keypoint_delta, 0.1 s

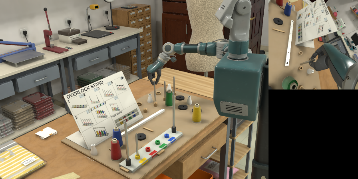R 76 758 1811, -2 100 6, -96 0 -29, 0, tips 15 36 124, 17 55 125, 7 45 63, -10 42 56, -22 42 51. Base. Camera 941, -2 40 92, 100 6 0

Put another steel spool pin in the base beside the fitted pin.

R493493450497500500498500498t502512496i501488496m500500500r499501500l500500500 B500500500
